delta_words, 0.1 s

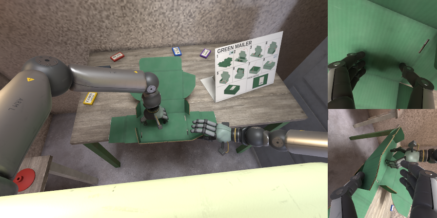R 160 663 281, -85 44 27, -42 -90 14, 84, tips 0 -52 145, 23 50 147, 0 50 146, -23 50 146. L -50 718 370, 0 100 8, -95 2 -31, 79, tips 0 49 145, 23 -47 146, 0 -48 146, -23 -48 146. Base. Head -6 58. Camera 1539, 0 85 53, 100 0 0

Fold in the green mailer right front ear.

R left 24 up 10 away 27 tipnear 1 ccw 9 close 1t500500500i500500500m500500500r500500500 L left 3 down 14 tipleft 1 open 4t500503500i500487500m500500500r500500500 B500500500 E499500
